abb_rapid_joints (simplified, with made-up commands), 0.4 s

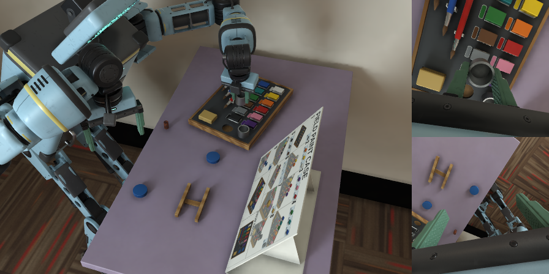R joints 155 44 -84 107 -56 109 -78, 404 -201 324, 0 0 -100, -52 -85 0, 110. L joints 126 55 -90 114 -91 106 -24, 464 315 102, -4 24 -97, 99 15 0, 36. Torso joints 356. Base. Camera 978 -692 1060, -38 59 -71, 84 54 -1
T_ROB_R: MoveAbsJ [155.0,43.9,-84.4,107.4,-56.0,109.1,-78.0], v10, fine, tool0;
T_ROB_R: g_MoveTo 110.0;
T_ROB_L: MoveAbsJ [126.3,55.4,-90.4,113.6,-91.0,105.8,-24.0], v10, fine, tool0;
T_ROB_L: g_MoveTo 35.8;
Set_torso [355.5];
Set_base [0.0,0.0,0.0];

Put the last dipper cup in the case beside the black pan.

T_ROB_R: MoveAbsJ [156.0,43.4,-83.9,106.5,-55.4,109.9,-77.9], v20, fine, tool0;
T_ROB_L: MoveAbsJ [128.3,45.3,-96.2,115.3,-90.6,100.2,-19.8], v300, fine, tool0;
T_ROB_L: g_MoveTo 25.8;
Set_torso [348.7];
